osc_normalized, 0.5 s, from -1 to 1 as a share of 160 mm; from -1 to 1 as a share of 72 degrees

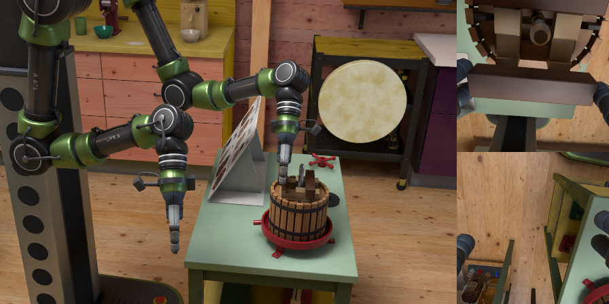R 338 -300 187, 0 0 -100, -27 96 0, 106, tips 0 -62 145, 12 61 146, -12 61 147. L 554 -20 217, -2 0 -100, 4 -100 0, 103, tips 0 60 145, 12 -60 147, -12 -60 147. Base. Camera 606 -1233 856, -14 89 -44, 99 17 2

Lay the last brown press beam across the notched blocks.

[-0.002, 0.000, 0.001, 0.000, 0.000, 0.000, -0.70, 0.000, 0.000, 0.000, 0.000, 0.000, 0.000, 0.000, 0.000, 0.000, 0.075, 0.005, -0.035, 0.005, 0.001, 0.006, -0.40, 0.000, 0.000, 0.000, 0.000, 0.000, 0.000, 0.000, 0.000, 0.000, 0.000, 0.000, 0.000]
